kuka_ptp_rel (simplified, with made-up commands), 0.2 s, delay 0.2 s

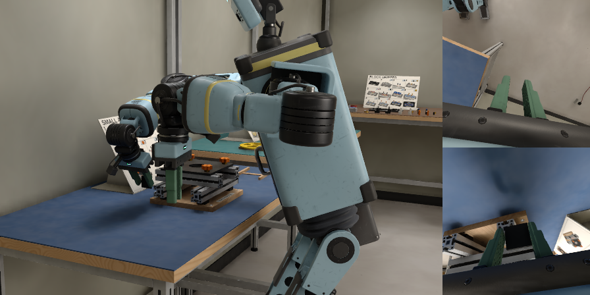R joints 107 20 -112 84 -89 101 2, 458 -199 91, -25 -50 -83, 89 -46 1, 39. L joints 114 94 -92 134 92 -93 26, 302 415 212, 0 0 -100, 23 97 0, 22. Torso joints 466. Base. Camera 191 1578 525, 1 -98 -17, -100 -1 1

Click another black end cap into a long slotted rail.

R: PTP_REL {A1 -0.06, A2 0.07, A3 0.03, A4 0.22, A5 -0.07, A6 0.01, A7 0.19}
R: GRIP(28.8)
L: PTP_REL {A1 0.00, A2 0.11, A3 0.01, A4 0.07, A5 0.00, A6 0.01, A7 -0.03}
